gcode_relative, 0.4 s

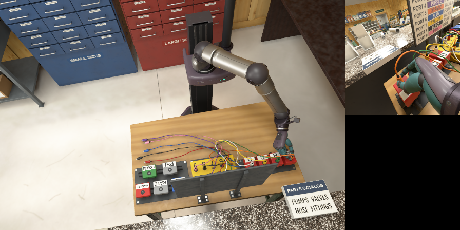R 614 359 118, 69 43 -58, 57 -82 7, 3, tips 16 34 124, 16 59 126, 6 45 63, -10 43 57, -22 42 51. Base. Camera 1012 -174 1408, -51 -4 -86, 12 99 -12

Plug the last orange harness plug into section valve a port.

G91 G1 X-1.6 Y-0.4 Z-6.1 A0.0 B0.0 C0.0 S0.0
M100 (thumb) 1.8 15.1 -9.3
M100 (index) 3.2 -15.1 -9.1
